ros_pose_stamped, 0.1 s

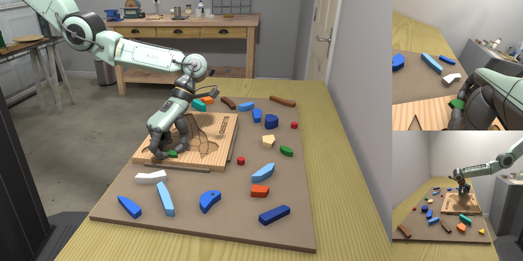R 615 -211 35, 5 -15 -99, -78 -62 5, 10, tips 22 35 129, 24 75 131, 8 53 77, -14 51 68. Base. Camera 747 -948 509, -7 88 -47, 100 6 -4
pose: {position: {x: 0.6153, y: -0.2114, z: 0.0350}, orientation: {x: 0.899, y: -0.430, z: 0.057, w: 0.056}}
gripper: {position: 0.0102}
thumb: {thumb_x: 0.0224, thumb_y: 0.0348, thumb_z: 0.1286}
index: {index_x: 0.0237, index_y: 0.0752, index_z: 0.1310}
middle: {middle_x: 0.0081, middle_y: 0.0530, middle_z: 0.0765}
ring: {ring_x: -0.0137, ring_y: 0.0508, ring_z: 0.0677}
base: {forward: 0.0000, left: 0.0000, turn_left: 0.000}

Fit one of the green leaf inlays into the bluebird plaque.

pose: {position: {x: 0.6154, y: -0.2115, z: 0.0368}, orientation: {x: 0.899, y: -0.430, z: 0.056, w: 0.057}}
gripper: {position: 0.0144}
thumb: {thumb_x: 0.0224, thumb_y: 0.0298, thumb_z: 0.1286}
index: {index_x: 0.0227, index_y: 0.0792, index_z: 0.1310}
middle: {middle_x: 0.0081, middle_y: 0.0525, middle_z: 0.0762}
ring: {ring_x: -0.0137, ring_y: 0.0503, ring_z: 0.0676}
